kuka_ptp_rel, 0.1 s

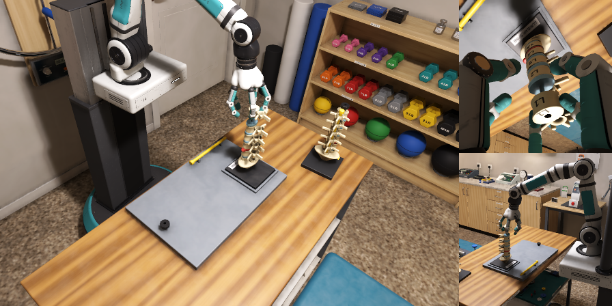R joints -6 6 113 -4 51 17, 552 37 280, 18 -3 -98, 97 -16 19, 67, tips 0 -42 147, 39 -13 146, 24 33 147, -25 33 147, -39 -13 146. Torso joints 675. Base. Camera 943 -790 921, -35 65 -68, 84 54 8

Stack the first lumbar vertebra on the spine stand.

PTP_REL {A1 0.63, A2 -0.04, A3 0.03, A4 1.30, A5 0.10, A6 -3.92}
GRIP(51.9)
